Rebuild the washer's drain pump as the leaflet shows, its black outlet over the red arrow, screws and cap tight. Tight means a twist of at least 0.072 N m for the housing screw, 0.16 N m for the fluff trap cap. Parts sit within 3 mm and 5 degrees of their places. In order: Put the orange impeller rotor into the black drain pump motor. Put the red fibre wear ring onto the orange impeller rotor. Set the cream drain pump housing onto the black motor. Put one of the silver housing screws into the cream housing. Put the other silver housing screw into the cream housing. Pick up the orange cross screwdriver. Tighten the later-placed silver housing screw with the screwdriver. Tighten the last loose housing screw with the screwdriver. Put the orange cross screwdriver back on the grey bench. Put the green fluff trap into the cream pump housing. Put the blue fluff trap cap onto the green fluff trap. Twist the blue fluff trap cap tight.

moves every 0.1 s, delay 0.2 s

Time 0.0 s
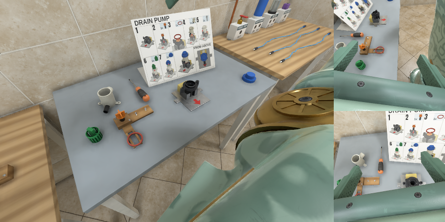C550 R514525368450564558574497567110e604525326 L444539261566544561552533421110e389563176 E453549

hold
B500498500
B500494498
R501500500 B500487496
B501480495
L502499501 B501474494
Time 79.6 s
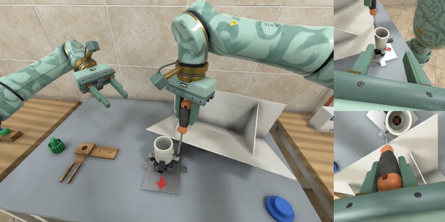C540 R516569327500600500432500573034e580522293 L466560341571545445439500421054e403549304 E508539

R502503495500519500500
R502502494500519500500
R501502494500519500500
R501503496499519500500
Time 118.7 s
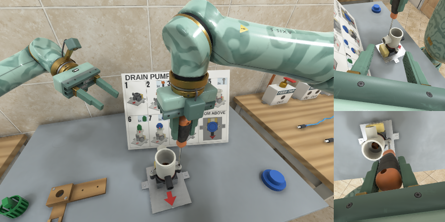C540 R512569313501600500600499502033e581525294 L463557336582546466461501408054e386547291 E508539

R501502500500558500500
R500502499500558500500
R500502499500557500500
R500502499500556500500e497518503
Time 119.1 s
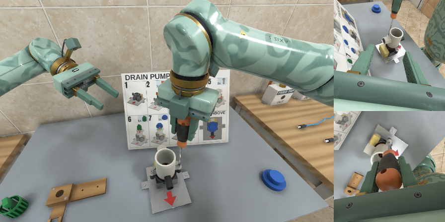C540 R512569313500600500574500432033e581530295 L463556336582546466461501408054e386547291 E508539

R500502501499553500500
R501502500499534501500
R501502499500513501500
R500502499
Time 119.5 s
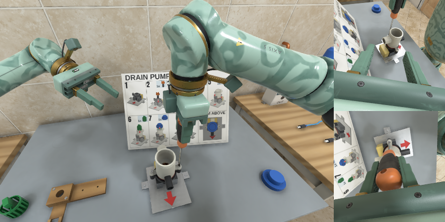C540 R513569313500600500512500401033e579535296 L463557336582546466461501408054e386547291 E508539

hold
hold
R500499500
R499495499500497500500
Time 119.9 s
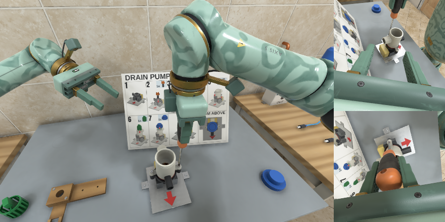C540 R512569313500600500511500401033e579535296 L463557336582546466461501408054e386547291 E508539

R500495499500477500500
R501497500500455500500
R502499501500446501500
R501499501500444501500
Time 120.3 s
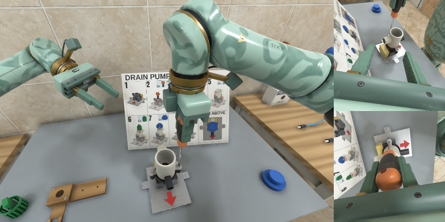C540 R512568313500600500545500410033e580531296 L463557336582546466461501408054e386547291 E508539

R500499499501444500500
R499499499501444500500e501491498
R499499500500444500500
R500499501500444500500
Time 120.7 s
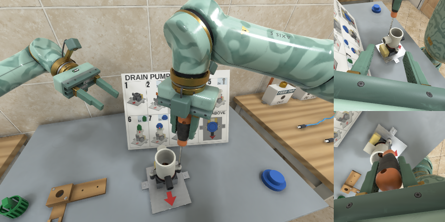C540 R512568313500600500597500475033e581526294 L463557336582546466461501408054e386547291 E508539

R500499501500444501500
R500499500500444501500
R501499498501444501500
R499499498501444500500
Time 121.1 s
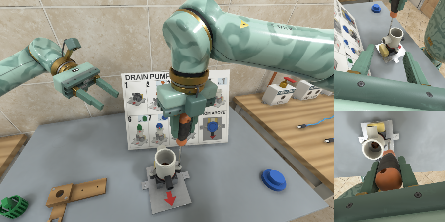C540 R512568314500600500576500565033e581521293 L463557336582546466461501408054e386547291 E508539

R498499500500444500500
R498499499500444500500e499496499
R500499499500444501500
R500500499500445500500
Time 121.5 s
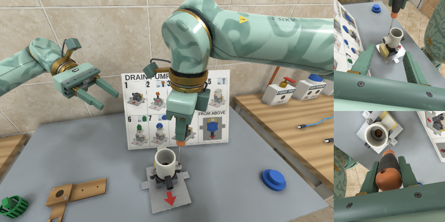C540 R512567313500600500511500599033e581517292 L463556336582546466461501408054e386547291 E508539

R500499499500445500500
R499499498500444500500
R500499499500444500500
R501499499500444501500
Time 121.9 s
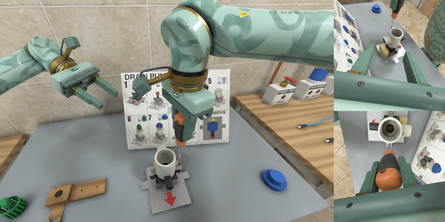C540 R512567313500600500432500573033e581514290 L463556335582546466461501408054e386547291 E508539

R501499499500444501500
R500500498501448500500
R500503499500468500500
R500506499500493500500
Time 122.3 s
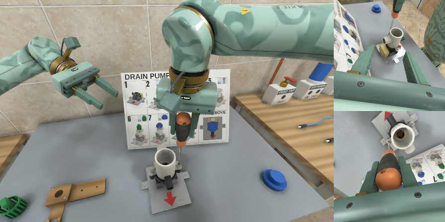C540 R512567312500600500400500499033e581511289 L463556335582546466461501408054e386547291 E508539

R501505500500523500500
R500503500500545500500
R500503500500555500500e501509504
R500503500500557500500
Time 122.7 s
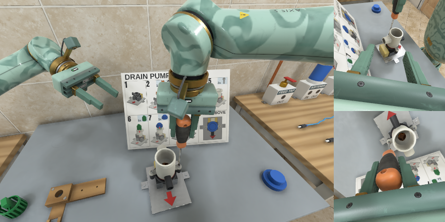C540 R512568313500600500403500524033e581512290 L463556335582546466461501408054e386547291 E508539

R500503500500557500500
R500503502499557500500
R500503501499557500500
R501503500500557500500e501512504
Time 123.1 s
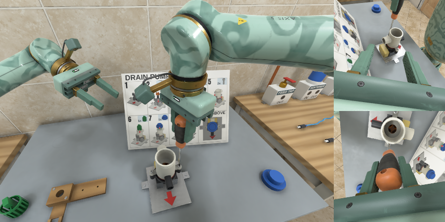C540 R512569313500600500455500589033e581516291 L463557336582546466461501408054e386547291 E508539

R501503500500558500500
R501503500500557500500
R501503500500557500500
R501503500500557500500
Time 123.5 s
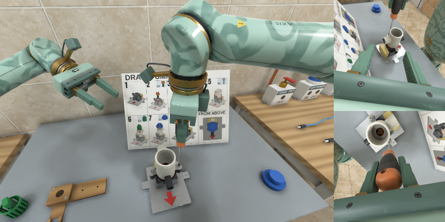C540 R512569313500600500547500588033e581519292 L463557336582546466461501408054e386547291 E508539

R501503500500558500500e501515504
R502503499500557500500
R502503499500557500500
R501503499500557500500
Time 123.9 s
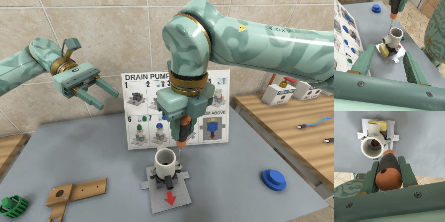C540 R512569313500600500595500532033e582524294 L463556336582546466461501408054e386547291 E508539

R501503498500558500500
R501503500499558500500
R501503500499557500500e496517504
R500503500499557499500
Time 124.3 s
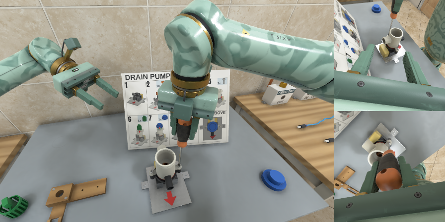C540 R513569313500600500580500440033e582528295 L463556336582546466461501408054e386547291 E508539

R500503498500557500500
R500503498500553500500
R501503500499534501500
hold
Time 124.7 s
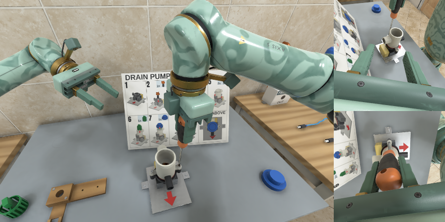C540 R513569313501600501521500402033e580534296 L463557336582546466461501408054e386547291 E508539

R499503499500503500500
hold
hold
R500499500
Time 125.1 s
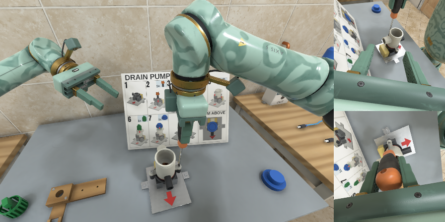C540 R513569313501600500510500400033e580535296 L463557336582546466461501408054e386547291 E508539

R501496500499497501500
R501495499500477501500
R501497499501455500500
R501498500501445500500e502490498
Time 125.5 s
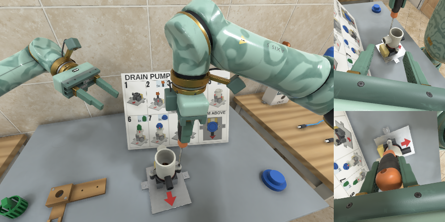C540 R513568313500600500534500406033e580533296 L463556336582546466461501408054e386547291 E508539

R500499501500445500500
R499499502500444500500
R500499502500444501500
R500499501500444501500
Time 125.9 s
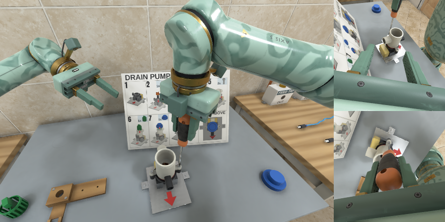C540 R513568313501600500589499454033e581528295 L463557336582546466461501408054e386547291 E508539

R499499499501445500500
R499499499501445500500
R500499500500444501500
R500499500500444501500
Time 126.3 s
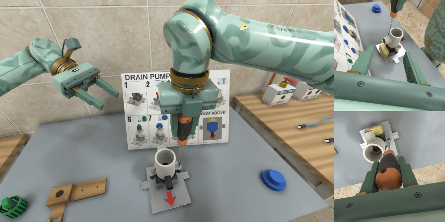C540 R513568314500600500593500537033e581522293 L463557336582546466461501408054e386547291 E508539

R498500499500444500500e500494498
R498499498501444500500
R498499498501444500500
R499499499500444500500
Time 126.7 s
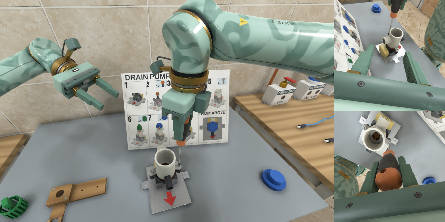C540 R512568314500600500523500597033e581519292 L463557336582546466461501408054e386547291 E508539

R499499498500444500500
R499499498500444500500
R500499498500444500500
R500500498500444500500e501498499
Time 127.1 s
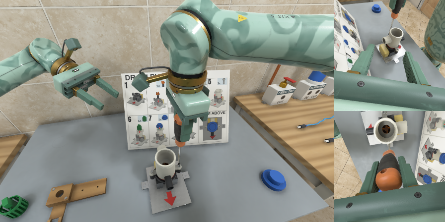C540 R512568313500600500450500587033e581515291 L463557336582546466461501408054e386547291 E508539

R501499498500444500500
R501499499500444500500
R501500499500448500500
R501503498500468500500
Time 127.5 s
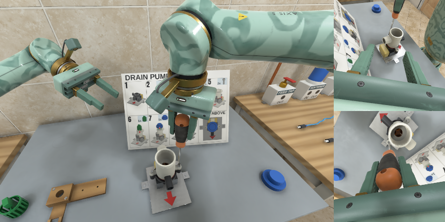C540 R512568313500600500402500519033e581513290 L463557336582546466461501408054e386547291 E508539

R500506500500493500500
R500504500500522500500
R499503501500545500500
R499503501500555500500
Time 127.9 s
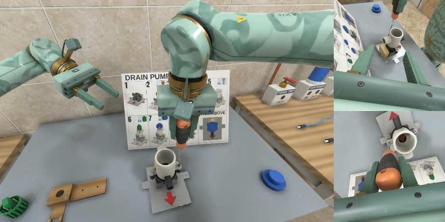C540 R512569313500600500400500506033e581513290 L463557336582546466461501408054e386547291 E508539

R499503501500557500500
R500503502500557500500e503511503
R502503501500557501500
R501503500501558500500
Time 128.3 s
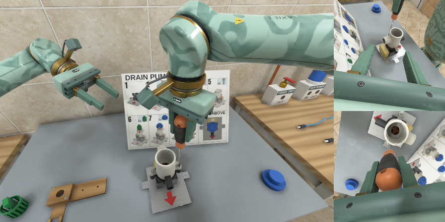C540 R512569313501600500437501578033e580516291 L463557336582546466461501408054e386547291 E508539

R501503501500557500500
R501503501500557500500
R502503500500557500500e501513504
R502503500500557500500
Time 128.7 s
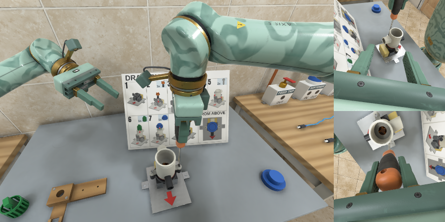C540 R512569314500600500518500598033e581519292 L463557336582546466461501408054e387548291 E508539

R502503500500558500500
R501503500500558499500
R501503501499558499500
R502503500499557500500
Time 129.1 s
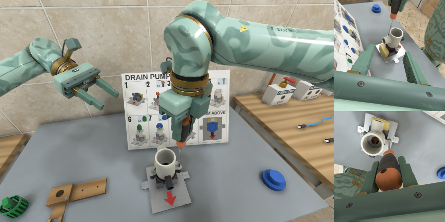C540 R512569314500600500591500541033e582523293 L463557336582546466461501408054e386547291 E508539

R502503498500557500500e500517504
R501503498500557499500
R500503499499557499500
R501503499499558500500
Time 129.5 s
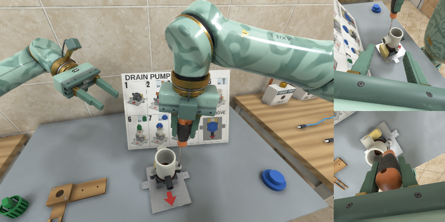C540 R513569313500600500595500468033e582528295 L463557336582546466461501408054e386547291 E508539

R501503498500558500500
R500503498500558500500
R500503499499553500500
R500503500499533500500
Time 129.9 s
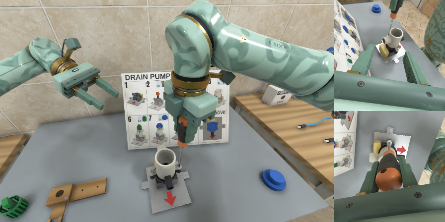C540 R513569313500600500537500407033e581533296 L463556336582546466461501408054e386547291 E508539

R499503499500512500500
R499503499500503500500
hold
hold
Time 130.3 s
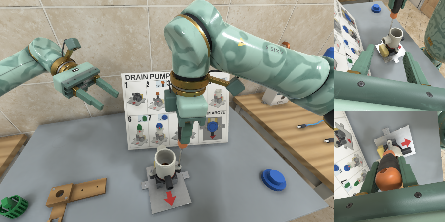C540 R513569313501600500509500400033e580534296 L463556336582546466461501408054e386547291 E508539

R501499499500501501500e501505500
R501496499500497501500
R501496500500477501500
R500497501500455500500
R501498501500445500500
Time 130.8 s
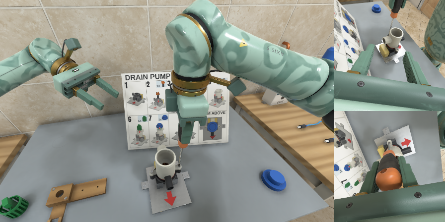C540 R513568313500600500523500403033e580534296 L463557336582546466461501408054e386547291 E508539

R500499500501445500500
R501499500501445501500e502490498
R500499502500444501500
R498499502500444500500
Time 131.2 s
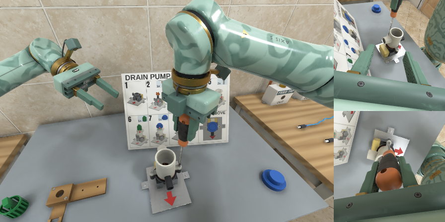C540 R513568313500600500583500444033e582528294 L463557336582546466461501408054e386547291 E508539

R498499500501444500500
R499499498501444501500
R500499500500444501500
R498499500500444500500e499493498
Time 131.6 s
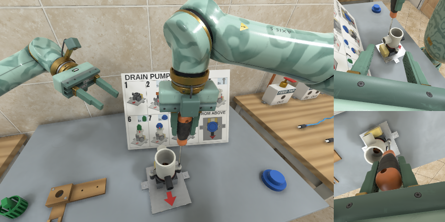C540 R513568314500600500597500526033e582522293 L463556336582546466461501408054e386547291 E508539

R498499498501444500500
R498499498501445500500
R499499498500445500500
R499500498500444500500
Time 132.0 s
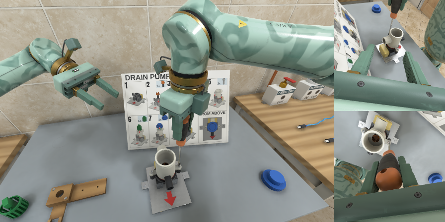C540 R512568314500600500544500590033e581519292 L463557336582546466461501408054e387547291 E508539

R500499499500444501500
R499499498500444500500
R499499498500444500500
R500500498500444500500e501498499
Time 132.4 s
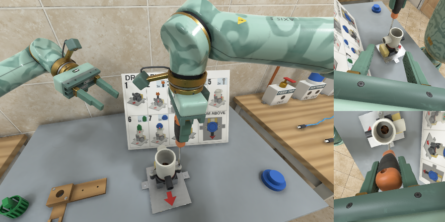C540 R512568313500600500461500592033e581515291 L463557336582546466461501408054e386547291 E508539

R501499498500444500500
R501499498500444500500
R501500498500448500500
R501503498500468500500
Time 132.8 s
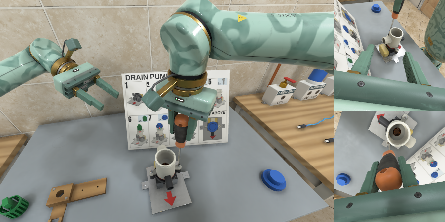C540 R512568313500600500402500520033e581513290 L463557336582546466461501408054e386547291 E508539

R500506500500493500500
R500505500500521500500
R499503501500544500500
R499503501500554500500
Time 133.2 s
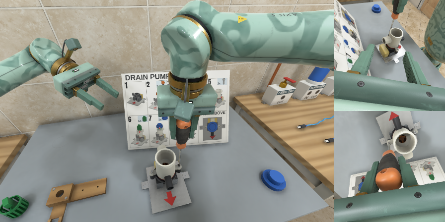C540 R512569313500600500400500506033e581513290 L463557336582546466461501408054e386547291 E508539

R499503501500556500500
R500503502500555500500e501512504
R500503502500556500500
R501503502500556500500
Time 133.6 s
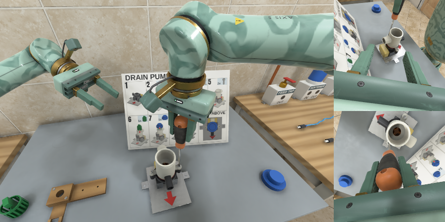C540 R511569313501600500428501570033e580516292 L463557336582546466461501408054e386547291 E508539

R501503500501555500500
R502503500501556500500
R502503501500556500500
R502503501500556500500
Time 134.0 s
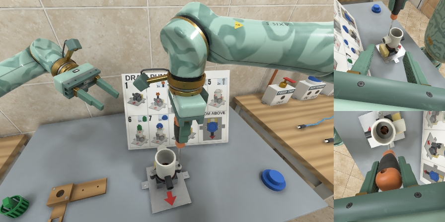C540 R512570314500600500503500600033e581519292 L463557336582546466461501408054e386548291 E508539

R503503500500556500500e501514504
R503503500500555500500
R503503501499555500500
R502503500499556499500
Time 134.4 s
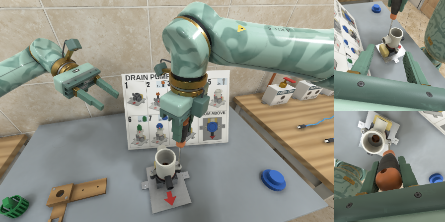C540 R512569314500600500577500564033e582523294 L463557336582546466461501408054e387547291 E508539

R502503498500556499500
R502503498500556499500
R501503499499556499500
R501503499499556499500e496516504
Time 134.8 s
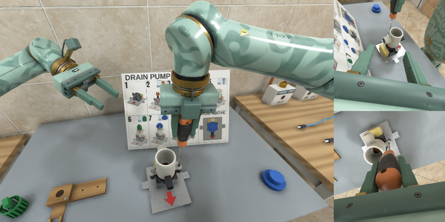C540 R513569314499600500599501486033e582527294 L463557336582546466461501408054e387547291 E508539

R500503497500555499500
R501503497500555500500
R501503498499552501500
R501503499499533501500
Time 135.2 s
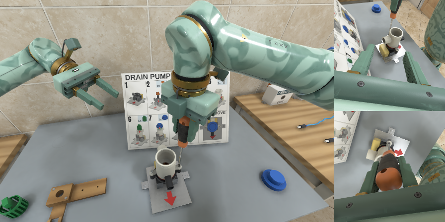C540 R513569313500600501548501412033e581533295 L463557336582546466461501408054e386547291 E508539

R500503500499512500500
hold
hold
R500499499500499500500
